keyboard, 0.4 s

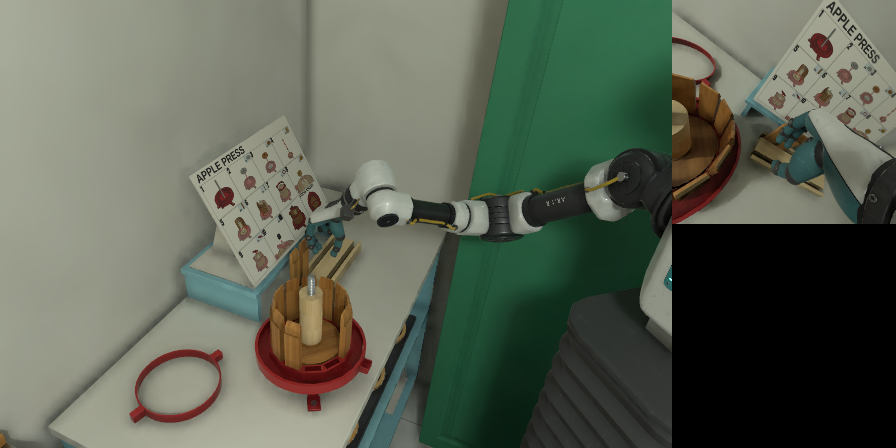R -1 681 939, 1 100 -1, -90 1 43, 26, tips 15 26 125, 24 68 126, 6 67 125, -10 40 66, -21 39 60. Base. Camera 1727, 2 55 84, 100 -3 0

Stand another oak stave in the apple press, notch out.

> a40 f25 w79 q1 x1
